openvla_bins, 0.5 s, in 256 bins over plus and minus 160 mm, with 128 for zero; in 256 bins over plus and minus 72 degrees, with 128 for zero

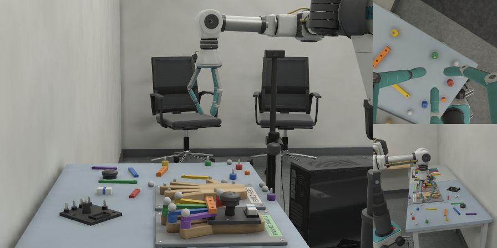R 74 -42 1966, 0 99 16, 100 -1 5, 34, tips 0 -23 199, 20 12 200, -21 11 200. Base. Camera 458, 0 -99 -16

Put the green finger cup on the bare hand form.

128 206 143 128 127 128 49 128 128 128 128 128 128 128 128 128 128 128 128
